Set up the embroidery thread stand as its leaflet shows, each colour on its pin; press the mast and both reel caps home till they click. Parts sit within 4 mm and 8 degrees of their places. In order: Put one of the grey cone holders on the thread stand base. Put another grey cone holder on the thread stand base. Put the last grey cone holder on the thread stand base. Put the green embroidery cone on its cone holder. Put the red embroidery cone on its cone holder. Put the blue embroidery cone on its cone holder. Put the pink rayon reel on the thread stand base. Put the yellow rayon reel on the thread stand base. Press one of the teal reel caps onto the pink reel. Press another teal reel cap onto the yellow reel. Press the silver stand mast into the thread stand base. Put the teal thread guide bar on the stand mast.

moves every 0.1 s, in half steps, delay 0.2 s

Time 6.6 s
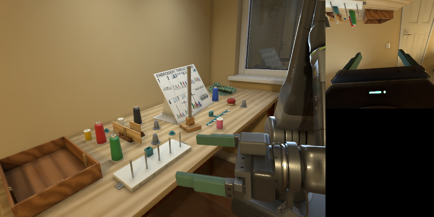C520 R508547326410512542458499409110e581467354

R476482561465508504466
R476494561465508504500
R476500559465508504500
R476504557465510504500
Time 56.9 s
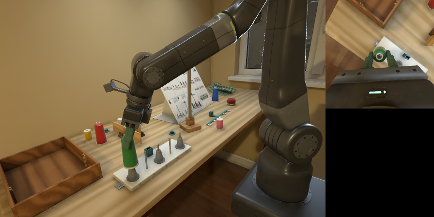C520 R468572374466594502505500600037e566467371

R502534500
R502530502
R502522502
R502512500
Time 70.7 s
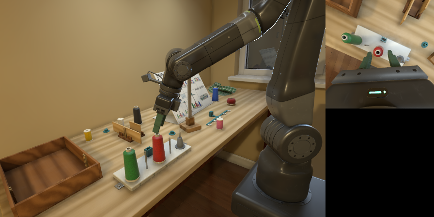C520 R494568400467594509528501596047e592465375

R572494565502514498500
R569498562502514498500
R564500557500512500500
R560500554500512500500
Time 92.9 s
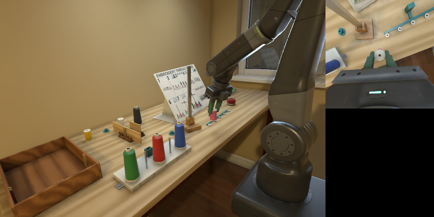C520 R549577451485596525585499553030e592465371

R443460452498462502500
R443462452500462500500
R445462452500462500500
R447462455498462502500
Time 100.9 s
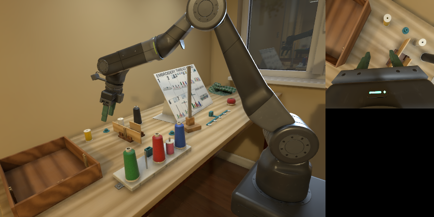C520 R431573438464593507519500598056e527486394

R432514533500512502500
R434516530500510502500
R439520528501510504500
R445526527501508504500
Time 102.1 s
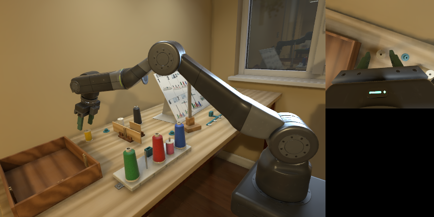C520 R402587451463592513535501594056e504511402

hold
hold
R504496501
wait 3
R506508501
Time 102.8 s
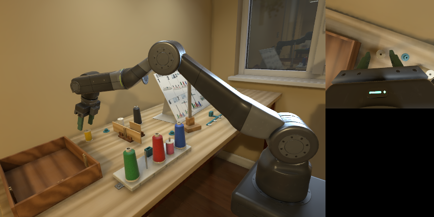C520 R402587451463592513535501594056e504511402

R506520501
R506530501
R504534501502500498500
R504526501
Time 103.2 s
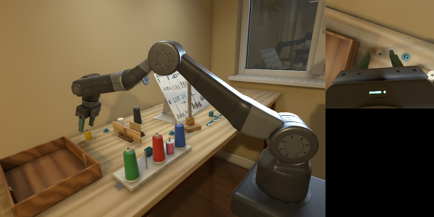C520 R402591452463592513535501594056e503512402

R502514498
R504504501
hold
R502498500
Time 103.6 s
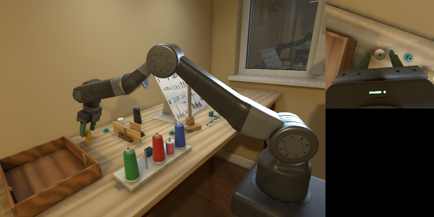C520 R403596452464592514535499594056e502513402

R502498498500500502460
R502498498500500502460
R502496500500500500460
R502496500500500500460
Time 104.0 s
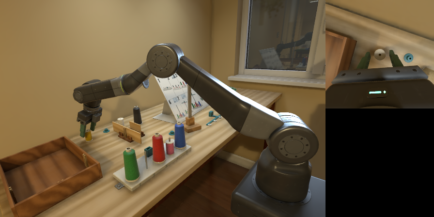C520 R403596452463592514535500594053e503513402

R502498500500500500469
hold
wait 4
R502488500
R505476497
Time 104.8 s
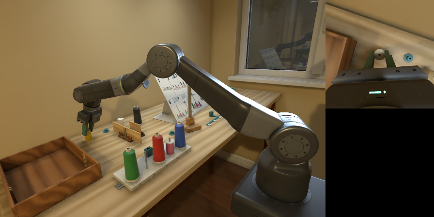C520 R403596452464592514535500594030e502513402

R516462488500502500500
R530456477500504500500
R542456466500506500500
R549464459500506500500
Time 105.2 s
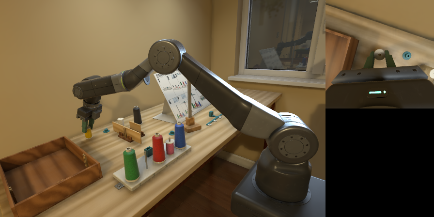C520 R406589449464592514536500593030e506507400

R554470454500508500500
R558474453498508500500
R561474449498508500500
R563476450500510500500
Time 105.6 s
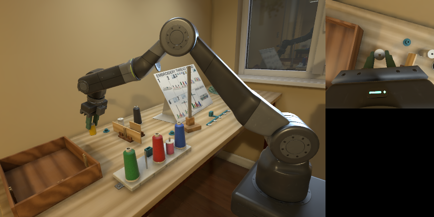C520 R417582439464592516541500591030e516495394

R566478446500510498500
R568478442500510498500
R571478441500512500500
R575476437500514500500
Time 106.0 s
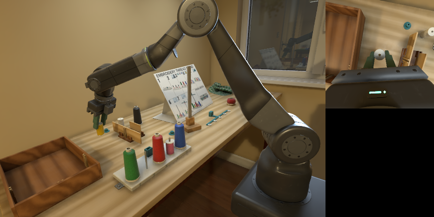C520 R431578428466592519548500588030e528484386

R577476436498514500500
R577476436498514500500
R577476436500512498500
R577476436500512498500
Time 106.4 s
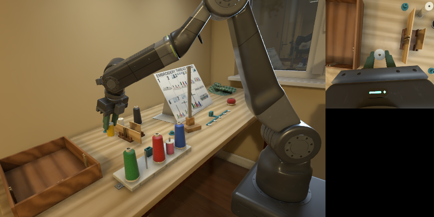C520 R447573414468592522557500582030e544474379

R577478436500512500500
R578480434498512500500
R580482434498512500500
R577488436500510500500
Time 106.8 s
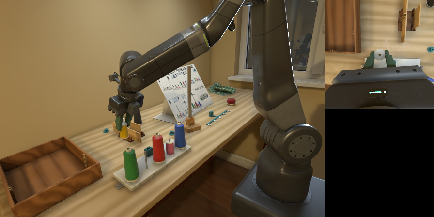C520 R463568399470592525564500577030e560468374

R566500444500508500500
R554512456498506498500
R533520473498504498500
R514522488
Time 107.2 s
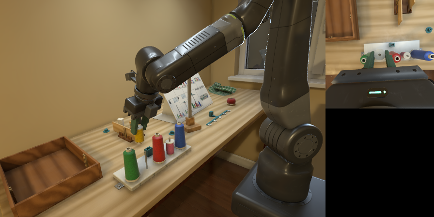C520 R478568387472592527569500572030e572466372

R505520497
R502512500
hold
hold
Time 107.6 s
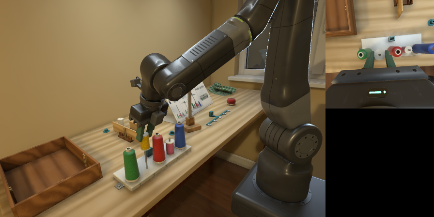C520 R480572385472592527570500572030e571466372

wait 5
R500500502
R500502502
hold
hold
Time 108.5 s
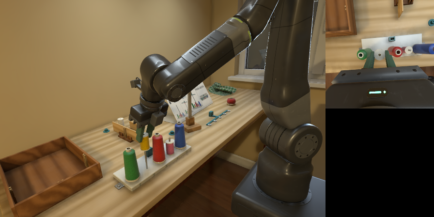C520 R480572386472592527569500572030e571466372

hold
R500502498
R498506498
R500508500
R502508500
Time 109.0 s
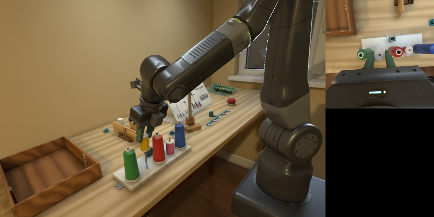C520 R479573385472592527569500572030e570466371

R502508500
R500512500
R502520502
R502530502
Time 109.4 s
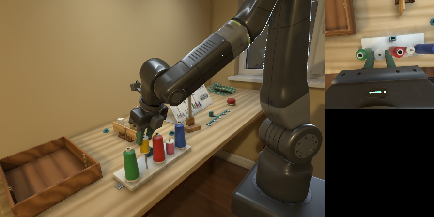C520 R479575385472592527569500572030e569466371

R500538500
R500542500
R502544500
R502540500
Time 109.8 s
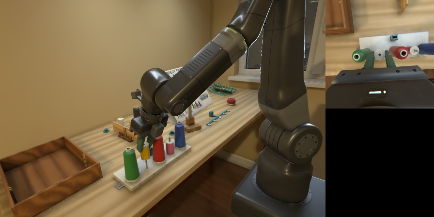C520 R479583385473592527570500572030e563468370

R502534500
R502526500
R502514500
R502504500
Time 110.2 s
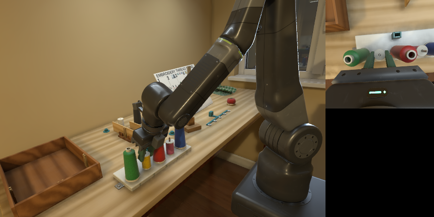C520 R479591385472592527570500572030e557469369

hold
hold
R502500500500500500511
hold
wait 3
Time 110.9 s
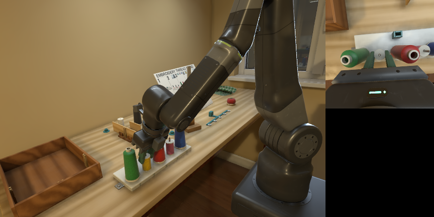C520 R479592385472592527570500572038e557470369

hold
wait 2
R500482502
R500462502
R504434503
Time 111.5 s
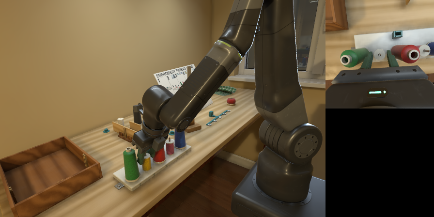C520 R479590385472592527569500572041e558469369

R503412505
R508402515498500498500
R512406528
R517426547498502498500
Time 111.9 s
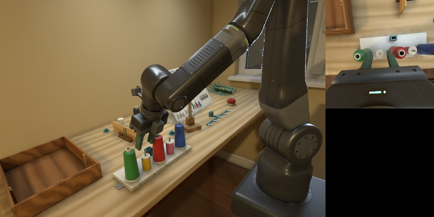C520 R480573387473592527569500572041e571466372

R522450564498502498500
R526478575498500498500
R527502580498500498500
R527520580
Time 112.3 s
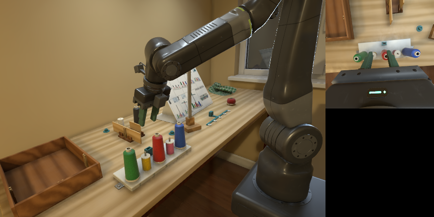C520 R484562399474593525570500572041e580465375

R527530580498502498500
R528534578
R526536575498500498500
R526536575
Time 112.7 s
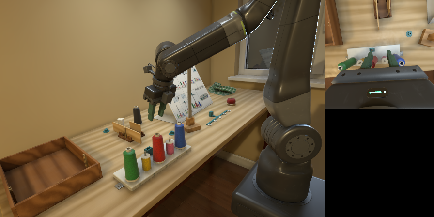C520 R490567417476594523570500571041e579465377

R526536575498500498500
R528538578
R528540578500502498500
R528544578498502498500
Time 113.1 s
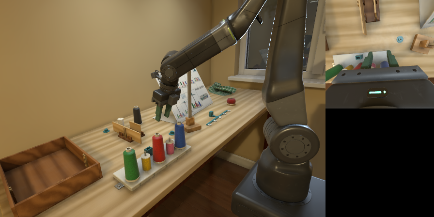C520 R495576433477595522570501572041e572466381

R527548580498500498500
R524556575
R522558562500500498500
R514552539
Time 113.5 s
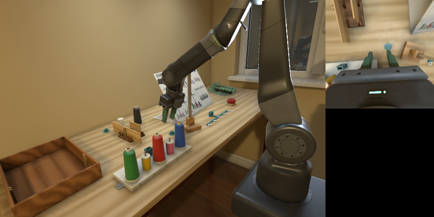C520 R501587450478595520570501571041e563469391

R508542515
R504526503
R500514500
hold
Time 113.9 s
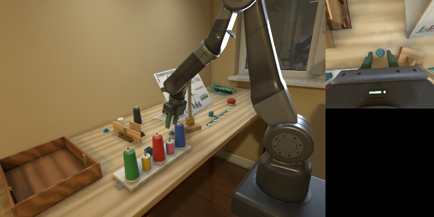C520 R503596456479596520570500572041e557472397

hold
R502498498
hold
hold
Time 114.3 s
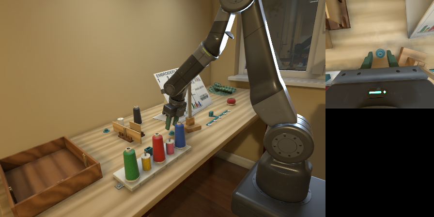C520 R503597456479596520570500571041e556472397

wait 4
R500500498
hold
hold
R502498498
R502500498
R502506498
R502516498
R502524498
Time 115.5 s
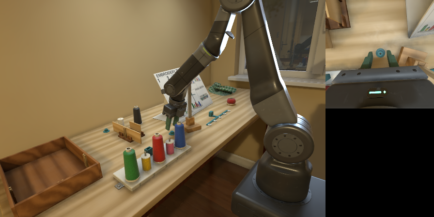C520 R503597455479596521570500571041e556472397

R500526498
R500520500
R500512500
R502506498
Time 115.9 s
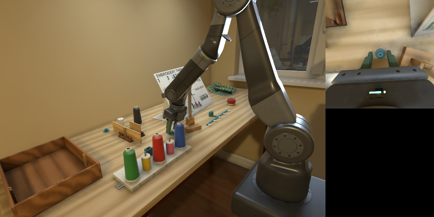C520 R503603455479596520570500571041e552474400

hold
hold
R500498500500500500460
hold
hold
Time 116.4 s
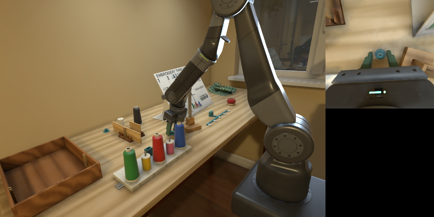C520 R503604455479596520570500571041e551474400

hold
hold
hold
hold
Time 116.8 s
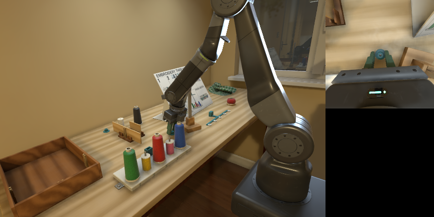C520 R503604455479596520570500571017e551474400

hold
R502486498
R499472496500498500500
R487452482500494500500
R473440465500490500500
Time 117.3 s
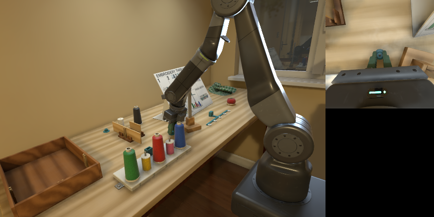C520 R503602455479596520570500572016e553473399

R456440446500484500500
R445450430500480500500
R449454419500480500500
R462456413498478500500
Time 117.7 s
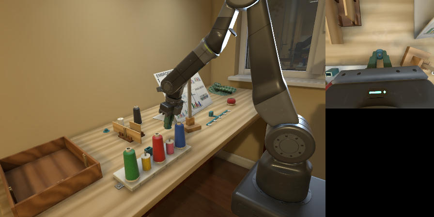C520 R494589444477596518561500579016e559470390

R485454408498476500500
R509456406498478500500
R533460408500480500500
R545468414500480500500
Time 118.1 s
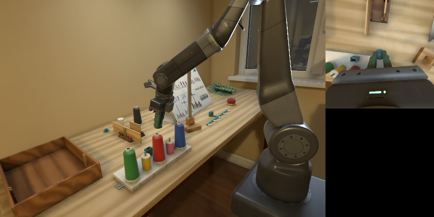C520 R489580427475596515549499587016e569466381

R544486430498484500500
R535504447498490500500
R521520469498494500500
R510528486498496500500
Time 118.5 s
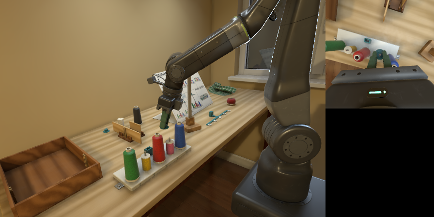C520 R497575410473596512538499593016e583465376

R505522497
R502512500500498500500
hold
hold
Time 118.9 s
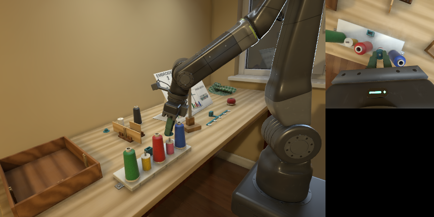C520 R500580407473596510535500594016e582465376

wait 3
R500502500
R500506500500500502500
R502510500
R502508500
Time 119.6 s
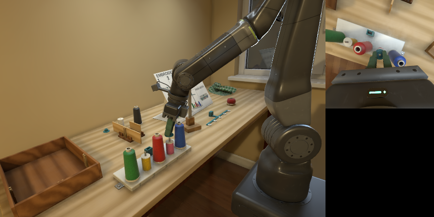C520 R499580407473596510535500594016e581465376

R500508502
R500510500
R502512500
R502510500
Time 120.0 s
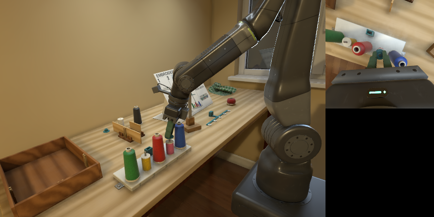C520 R500583407472596510535500594016e580465377

R500510500
R500512500
R500512500
R500510500
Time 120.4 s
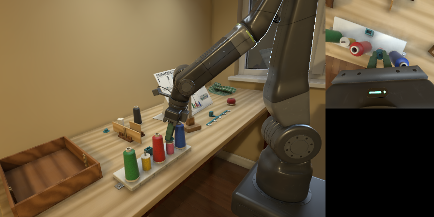C520 R500585407472596510535500594016e577465377

R502510500
R502512500
R500516500
R500516500
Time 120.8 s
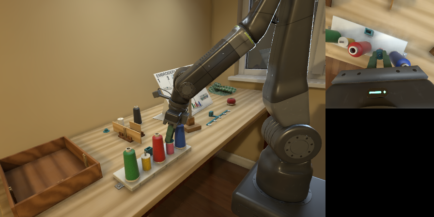C520 R500586407472595510535500594016e576465377

hold
R500512500
R500508500
R500504500
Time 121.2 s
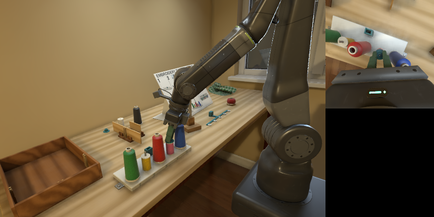C520 R500587407472595510535500594016e576465377

R500500500
R500496500
hold
hold
R500498500500500500511
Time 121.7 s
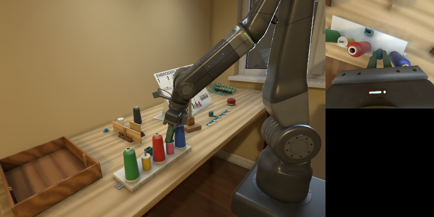C520 R500587407472596510535500594016e576465377

R500500500
hold
hold
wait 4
R502500500
